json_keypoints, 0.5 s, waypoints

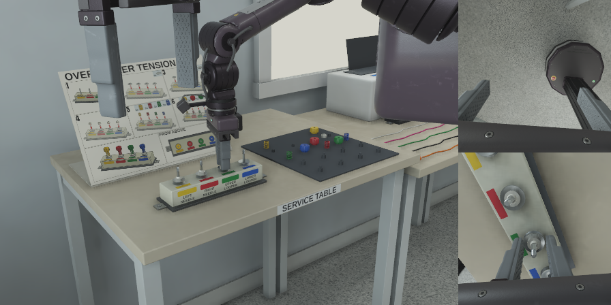R 500 -156 916, 0 0 -100, 67 -74 0, 28. L 286 394 1220, 0 0 -100, 0 -100 0, 110. Base. Camera 37 742 1308, 42 -84 -34, -90 -43 -3
{"right": {"points": [499.3, -156.3, 1035.6, 483.7, -138.8, 915.5, 515.6, -174.1, 915.7]}, "left": {"points": [285.7, 394.2, 1340.4, 285.5, 328.9, 1220.6, 285.5, 458.9, 1220.3]}, "base": [0.0, 0.0, 0.000]}

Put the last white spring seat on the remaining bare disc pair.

{"right": {"points": [499.2, -155.6, 1051.4, 482.9, -137.8, 931.4, 515.5, -173.8, 931.4]}, "left": {"points": [285.9, 393.9, 1340.4, 285.7, 328.8, 1220.5, 285.8, 458.8, 1220.4]}, "base": [0.1, 0.0, 0.000]}
